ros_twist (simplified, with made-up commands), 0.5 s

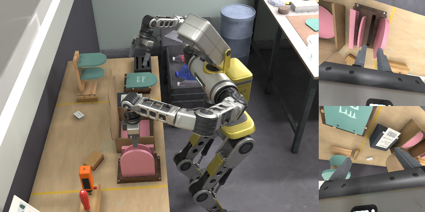R 307 -375 238, 43 17 -88, -37 93 0, 110. L 486 195 213, 0 0 -100, 28 96 0, 27. Base. Camera 698 1245 1277, -23 -74 -64, -94 33 -4

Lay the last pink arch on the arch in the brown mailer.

right_twist: {linear: {x: 0.000, y: 0.000, z: 0.000}, angular: {x: 0.00, y: 0.00, z: 0.00}}
right_gripper: {position: 0.110}
left_twist: {linear: {x: 0.012, y: 0.042, z: -0.001}, angular: {x: -0.01, y: 0.00, z: 0.00}}
left_gripper: {position: 0.027}
cmd_vel: {linear: {x: 0.000, y: 0.000}, angular: {z: 0.000}}
